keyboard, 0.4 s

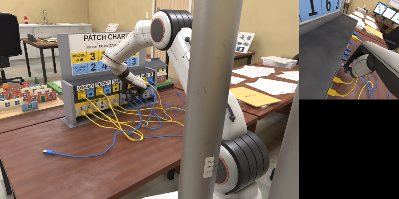R -93 432 1112, -15 97 19, 79 1 61, 1, tips 21 51 176, 23 82 178, 9 65 89, -15 62 79, -32 59 72. Base. Camera 508, 1 36 93, 100 -2 0

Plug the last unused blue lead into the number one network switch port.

> a1 f1 x1
